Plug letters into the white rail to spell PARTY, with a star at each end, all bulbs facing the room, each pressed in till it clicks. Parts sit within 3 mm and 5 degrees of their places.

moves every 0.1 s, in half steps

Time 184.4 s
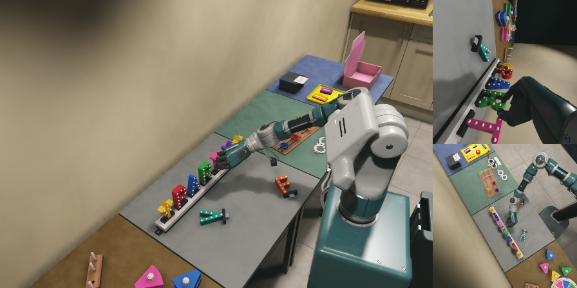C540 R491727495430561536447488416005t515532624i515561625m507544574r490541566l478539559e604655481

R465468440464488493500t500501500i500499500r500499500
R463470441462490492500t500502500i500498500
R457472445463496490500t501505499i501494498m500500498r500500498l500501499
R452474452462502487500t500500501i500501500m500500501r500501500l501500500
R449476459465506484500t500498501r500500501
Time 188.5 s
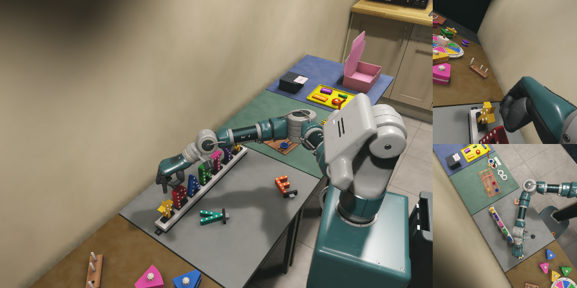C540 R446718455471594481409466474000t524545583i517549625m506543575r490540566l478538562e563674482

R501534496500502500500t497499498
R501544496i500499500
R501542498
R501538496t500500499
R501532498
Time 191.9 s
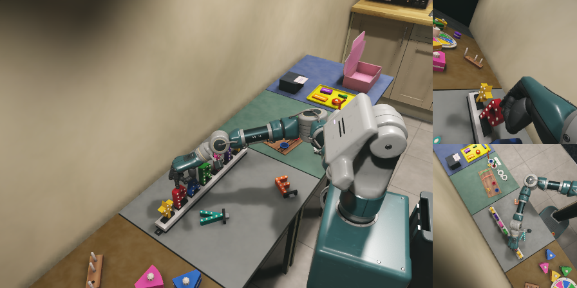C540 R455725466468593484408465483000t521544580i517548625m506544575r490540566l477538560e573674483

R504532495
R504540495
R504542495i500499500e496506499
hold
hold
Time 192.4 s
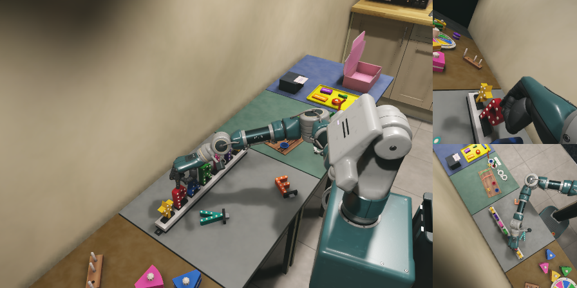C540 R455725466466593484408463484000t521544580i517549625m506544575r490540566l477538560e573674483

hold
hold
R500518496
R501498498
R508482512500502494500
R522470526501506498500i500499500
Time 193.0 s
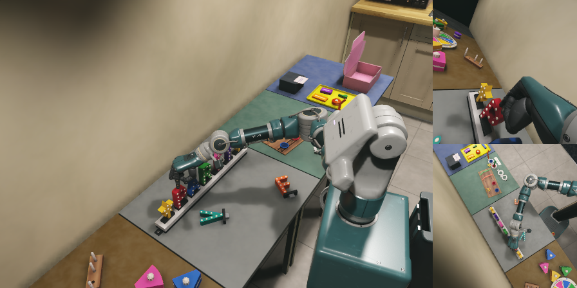C540 R455724467469594484407466483000t521544580i517547624m506544575r490540566l477538560e573673483

R536472540502508501500
R545486543502508501500
R542498546500508500500i500501500
R535502542500506500500
R525510529500504500500
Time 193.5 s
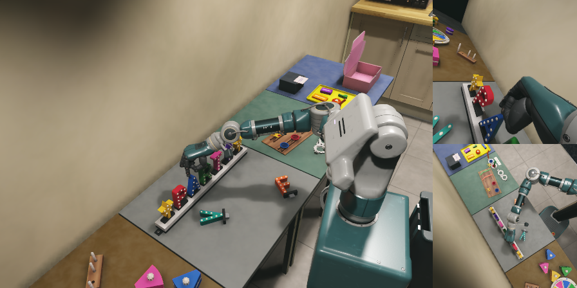C540 R464721479468594486407466490000t521544580i517548624m506544575r490540566l477538560e583668484

R517518517500504500500i500499500
R509522505i500498500
R504520500i500499500
R501520496i500501500
R504524495
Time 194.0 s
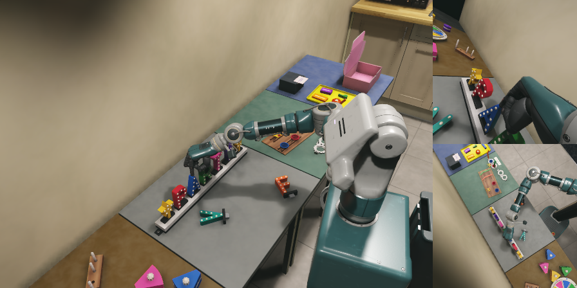C540 R467725482467593487407465491000t521544580i517547624m506544575r490540566l477538560e584669483

R504532495
R504538495i500501500
R504540495
hold
hold
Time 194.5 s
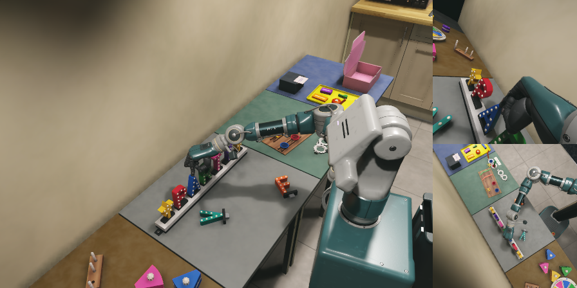C540 R467725482464593487407463492000t521544580i518547624m506544575r490540566l477538560e584670483

hold
hold
R500518496i499501501
R499498497
R505484508500500494500i499503501
R517472522501504498500i500501500
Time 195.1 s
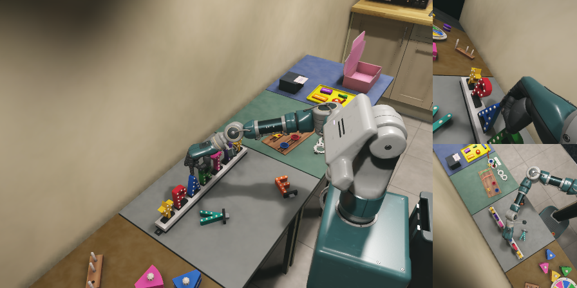C540 R467724484468594487406467492000t521544580i517549625m506544575r490540566l477538560e585669483

R532470534500508500500
R541484539500508500500i500499500
R540496541500508500500i500498500
R532502538500508500500
R523508528i500499500
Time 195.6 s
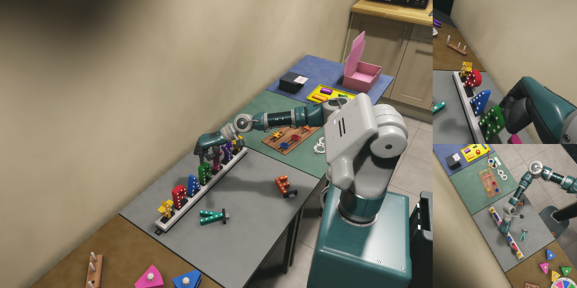C540 R476721494466594489406466499000t521544580i517546624m506544575r490540566l477538560e592664483

R516520515500504500500
R509522505
R504520500
R501518496
R502524494
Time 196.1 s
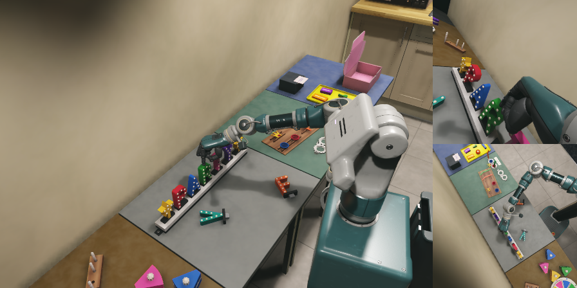C540 R477725496465593490406465500000t521544580i517548625m506544575r490540566l477538560e592665483

R504532495
R504540495
hold
R501540496500498494500
R500540496
Ri500497499
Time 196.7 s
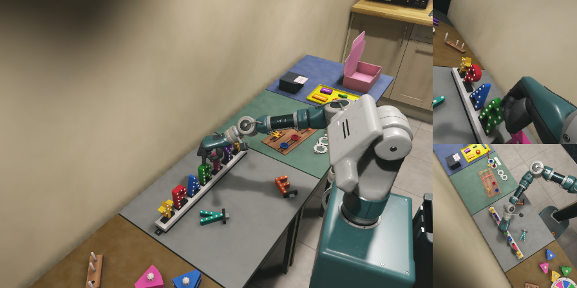C540 R478725496464593490407464500000t521544580i517549625m506544575r490540566l477538560e592665483

hold
hold
R499518497
R498498499
R506482511500502496500i501497499
R522470526501506498500
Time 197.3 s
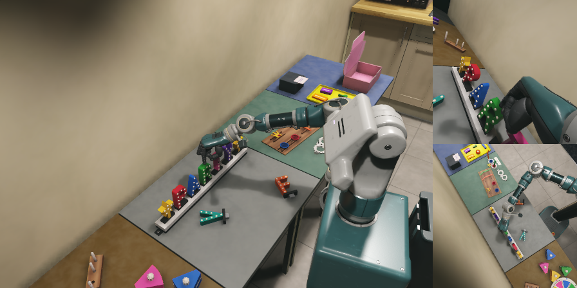C540 R478724498466594490406466501000t521544580i518546624m506544575r490540566l477538560e593664483

R534472539502508501500
R541484544502508501500i499502501
R541498544500508500500
R535502542500506500500
R527510530501504498500
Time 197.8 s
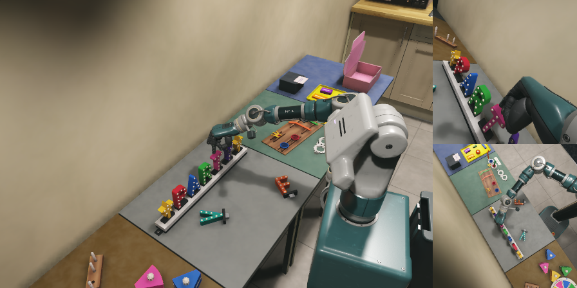C540 R488721510465594492406466506000t521544580i517547624m506544575r490540566l477538560e598660482

R516518519501504498500
R509522505
R504520500
R503520497
R504524495
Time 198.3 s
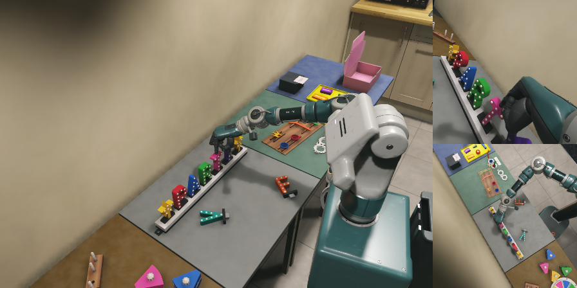C540 R490725512465593493406466508000t521544580i517547624m506544575r490540566l477538560e598660482

R504532495
R502538494i500501500
R501540496
R500540496i500502501
hold
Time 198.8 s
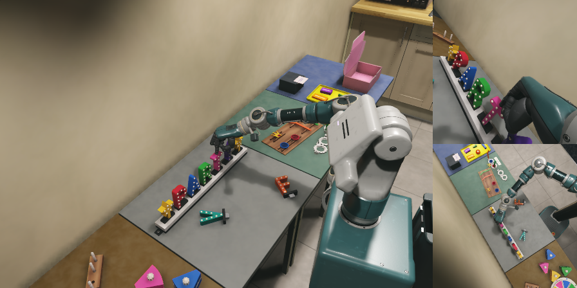C540 R490725512464593494407464508000t521544580i517548625m506544575r490540566l477538560e598661482

hold
Ri499500500
Ri500499500
hold
Ri500498499
hold
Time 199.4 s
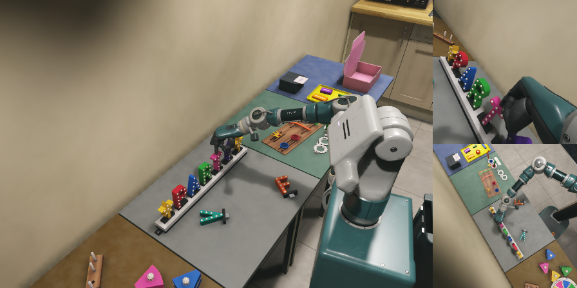C540 R490725512463593494407464508000t521544580i517549625m506544575r490540566l477538560e598661482

R498530495
R497512497i500498499
R500494504i500497499
R509478514499502497500
R523470528501506498500
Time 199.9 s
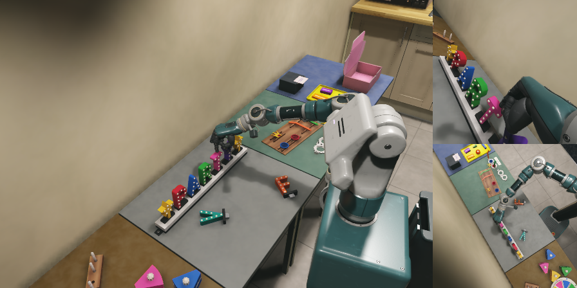C540 R491723514466594493406466509000t521544580i517546624m506544575r490540566l477538560e599660482

R536476535500508500500
R542490542502508501500i500501501
R540500546500508500500
R534510541500508500500
R522526526i500501500
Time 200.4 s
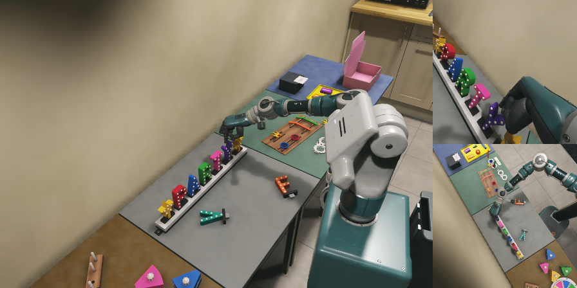C540 R500723525465594495407466515000t521544580i518546624m506544575r490540566l477538560e602657481

R511536511
R504536501
R501530498
R501524496i499502501
R501520496
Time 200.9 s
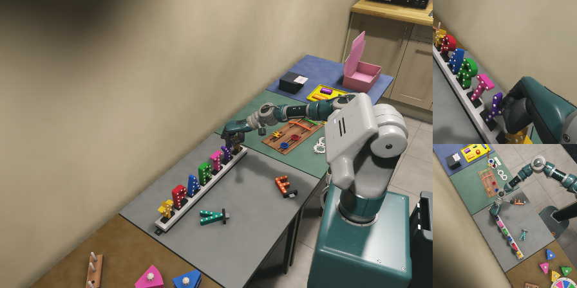C540 R501730526465594495407466515000t521544580i517546624m506544575r490540566l477538560e600660481

R504520495
R504528495i500502501
R502536494501500498500
R502540494i500502501
hold
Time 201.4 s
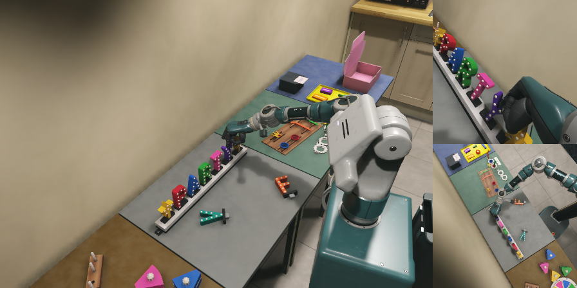C540 R501731526463593497408464516000t521544580i517548625m506544575r490540566l477538560e600661481

hold
hold
hold
Ri499500500
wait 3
R497518497
R494496498
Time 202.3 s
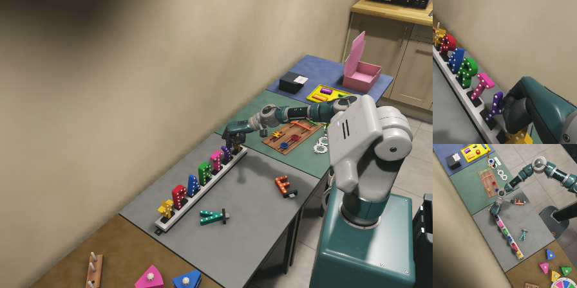C540 R501731526464593496408465516000t521544580i517548625m506544575r490540566l477538560e599661481

R494468498
R500444500
R516444515500506500500
R531464531500508500500
R542486546500510500500
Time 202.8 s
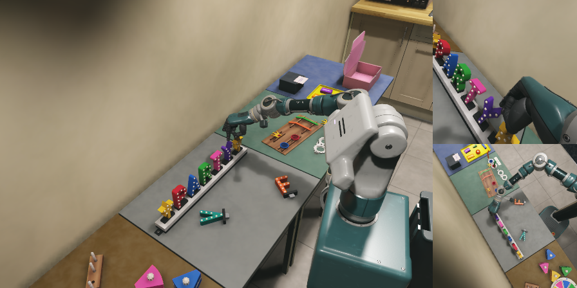C540 R503722530465594497408466518000t521544580i517548625m506544575r490540566l477538560e602656481

R541500548500510500500
R530520533500508500500
R517536517
R507542505501502498500
R503538499
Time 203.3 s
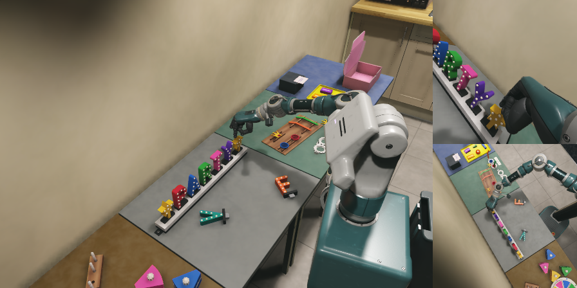C540 R510727538465594498409467523000t521544580i517548625m506544575r490540566l477538560e601658481

R501530496
R503522497
R503518499
R505526498i500499500
R504534500500500500500
